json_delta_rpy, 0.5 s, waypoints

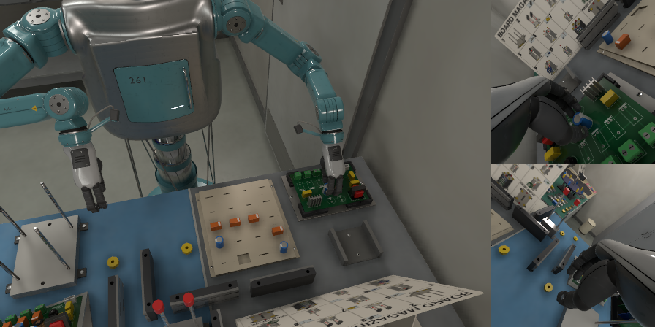R 445 -157 198, 0 0 -100, 100 0 0, 34, tips 15 23 124, 21 71 125, 4 71 125. L 431 440 43, 3 5 -100, -100 3 -3, 27, tips 15 -25 125, 24 -68 125, 7 -67 125. Base. Camera 1000 47 892, -63 16 -76, 23 97 1

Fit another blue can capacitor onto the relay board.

{"right": {"thumb": {"thumb_x": 0.6, "thumb_y": -0.4, "thumb_z": 0.1}, "middle": {"middle_x": 0.0, "middle_y": 0.1, "middle_z": 0.4}}, "left": {"position": {"x": 30.7, "y": -37.8, "z": 32.2}, "rotation": {"roll": -0.7, "pitch": 0.3, "yaw": 11.8}, "grip": 0.33, "thumb": {"thumb_x": 0.1, "thumb_y": 2.2, "thumb_z": 0.0}, "index": {"index_x": 0.0, "index_y": -1.6, "index_z": 0.0}, "middle": {"middle_x": 0.0, "middle_y": -2.6, "middle_z": 0.0}}}
